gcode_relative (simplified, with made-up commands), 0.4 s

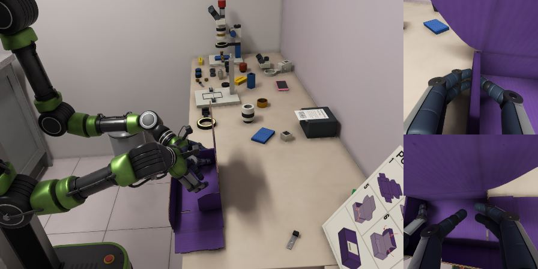R 611 -74 858, 55 20 -81, 10 -98 -17, 13, tips 0 -15 146, 12 15 147, -12 14 147. L 633 121 794, 82 5 -57, 5 -100 -2, 4, tips 0 16 144, 12 -5 145, -12 -5 145. Base. Camera 647 -809 1482, -2 85 -53, 100 -2 -8

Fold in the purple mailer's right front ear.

T1 G91 G1 X-75.4 Y-47.9 Z0.8 A3.3 B3.7 C2.1 S13.6
T2 G91 G1 X0.1 Y-1.3 Z-0.1 A0.2 B0.0 C-1.3 S0.0
